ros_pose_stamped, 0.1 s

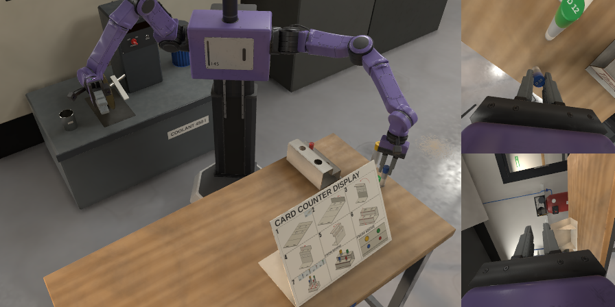R 554 -391 1220, 86 50 1, 1 -1 -100, 22. L 540 606 967, 22 -9 -97, -38 -92 0, 23. Base. Camera 1693 151 2127, -72 -7 -69, -8 100 -2
right_pose: {position: {x: 0.5544, y: -0.3908, z: 1.2198}, orientation: {x: -0.613, y: 0.347, z: -0.358, w: 0.613}}
right_gripper: {position: 0.0221}
left_pose: {position: {x: 0.5398, y: 0.6060, z: 0.9667}, orientation: {x: 0.974, y: -0.193, z: 0.119, w: 0.023}}
left_gripper: {position: 0.0225}
base: {forward: 0.0000, left: 0.0000, turn_left: 0.000}

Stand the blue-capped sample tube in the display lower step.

right_pose: {position: {x: 0.5542, y: -0.3912, z: 1.2198}, orientation: {x: -0.613, y: 0.347, z: -0.358, w: 0.614}}
left_pose: {position: {x: 0.5338, y: 0.5799, z: 1.0185}, orientation: {x: 0.955, y: -0.269, z: 0.117, w: 0.032}}
left_gripper: {position: 0.0000}
